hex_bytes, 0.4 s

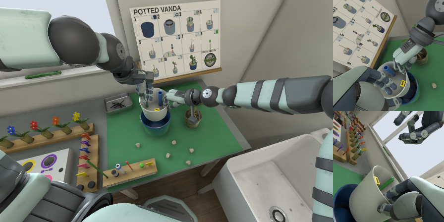R 4 438 374, -33 92 19, -81 -38 44, 0, tips 13 34 105, 21 45 106, 5 45 106, -8 36 47. L -66 326 309, 10 97 -24, -26 -20 -94, 14, tips 13 -26 104, 20 -52 106, 6 -53 105, -8 -34 56. Base. Head 15 51. Camera 1445, 0 78 62, 100 0 0

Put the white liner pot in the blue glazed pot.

7E876D98E91188786AFFF8008008007FE7EA7F6806830820800800800800800800800800800D3A800800800800800800800800800800800800800800800800800
